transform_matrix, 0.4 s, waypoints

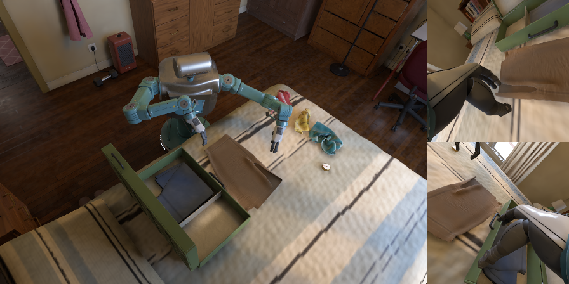R 554 9 226, 0 0 -100, 84 55 0, 96, tips 16 -10 124, 21 103 125, 4 103 126. L 631 437 182, 0 0 -100, -95 32 0, 52, tips 15 -13 125, 21 -80 125, 4 -81 125. Base. Camera 1492 -147 1409, -59 16 -79, 16 98 7
right matrix: -0.546 0.838 0.001 0.554 0.838 0.546 0.000 0.009 -0.001 0.001 -1.000 0.226; gripper: 0.096; thumb: 0.016 -0.010 0.124; index: 0.021 0.103 0.125; middle: 0.004 0.103 0.126
left matrix: -0.321 -0.947 -0.002 0.631 -0.947 0.321 -0.003 0.437 0.003 0.001 -1.000 0.182; gripper: 0.052; thumb: 0.015 -0.013 0.125; index: 0.021 -0.080 0.125; middle: 0.004 -0.081 0.125
base: 0.000 0.000 0.000

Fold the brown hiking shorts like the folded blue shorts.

right thumb: 0.015 -0.010 0.124
left matrix: -0.515 -0.857 -0.001 0.620 -0.857 0.515 -0.001 0.408 0.002 0.001 -1.000 0.140; gripper: 0.043; thumb: 0.015 -0.016 0.125; index: 0.021 -0.076 0.125; middle: 0.004 -0.077 0.125
